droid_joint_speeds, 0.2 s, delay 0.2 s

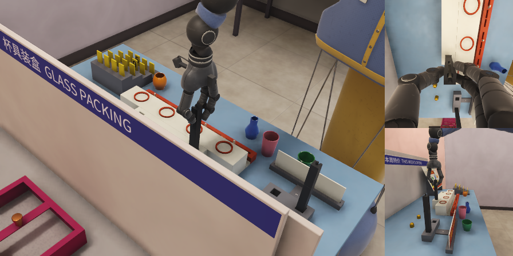R joints 118 16 -127 99 -59 23 -24, 779 -39 210, -2 -1 -100, -97 -23 2, 15, tips 0 -19 176, 15 19 178, -15 19 178. Torso joints 693. Base. Camera 1329 681 942, -45 -61 -65, -83 56 6

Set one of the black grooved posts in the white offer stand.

[0.01, 0.00, 0.00, 0.01, 0.00, 0.00, 0.01, 0.86, 0.000, -0.022, 0.004, 0.000, 0.021, 0.003, 0.000, 0.020, 0.003, 0.000, 0.000, 0.000, 0.00]
